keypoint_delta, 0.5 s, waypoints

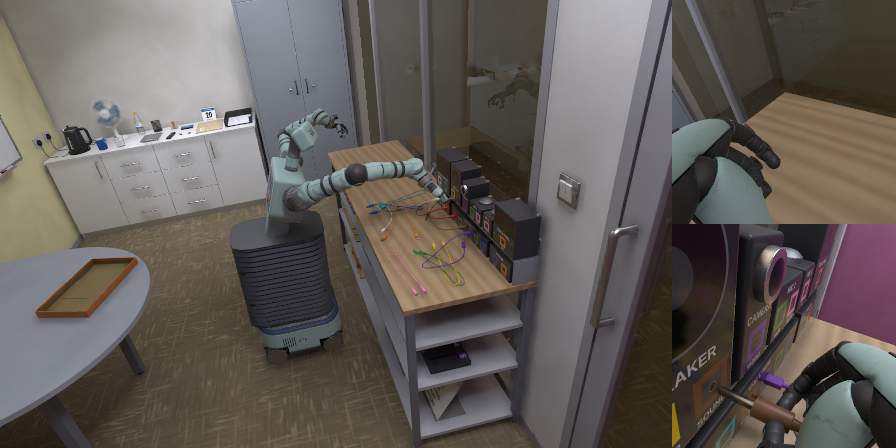R 364 880 1636, 53 84 9, 18 0 -98, 4, tips 15 26 90, 15 46 92, 5 38 52. L -45 771 2380, 50 85 -17, -31 0 -95, 37, tips 12 -5 95, 13 -74 96, 5 -36 62. Base. Camera 1013, -7 49 87, 99 13 0

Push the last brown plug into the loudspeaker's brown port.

R509500503500500496498500505t501510496i503488492m500500500 L500500500499500496501500504t500500500i500500500m500500500
